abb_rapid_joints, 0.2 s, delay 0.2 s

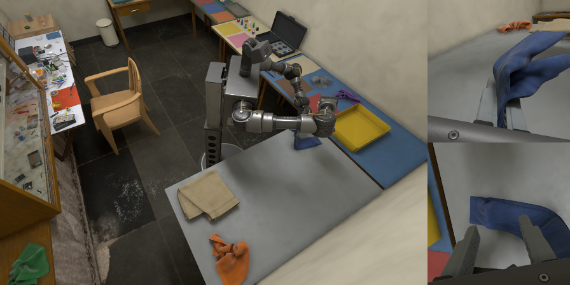R joints 102 9 -108 89 -69 -2 37, 593 -63 956, 25 4 -97, -70 -69 -21, 49. L joints 70 23 -111 85 5 41 -139, 463 -55 900, -30 -94 -14, -88 34 -34, 5. Torso joints 733. Base. Camera 27 -981 2038, -8 56 -83, 99 16 1
T_ROB_R: MoveAbsJ [102.3,8.7,-108.1,89.3,-69.0,-1.7,37.2], vmax, fine, tool0;
T_ROB_R: g_MoveTo 49.4;
T_ROB_L: MoveAbsJ [70.1,23.0,-111.3,84.6,4.7,41.3,-139.3], vmax, fine, tool0;
T_ROB_L: g_MoveTo 5.2;
Set_torso [732.5];
Set_base [0.0,0.0,0.0];

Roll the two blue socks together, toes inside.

T_ROB_R: MoveAbsJ [102.8,13.1,-107.0,99.6,-71.6,-4.3,45.3], vmax, fine, tool0;
T_ROB_L: MoveAbsJ [70.0,21.3,-112.2,88.3,4.1,38.6,-140.6], vmax, fine, tool0;
T_ROB_L: g_MoveTo 5.1;
Set_base [27.6,0.6,2.5];
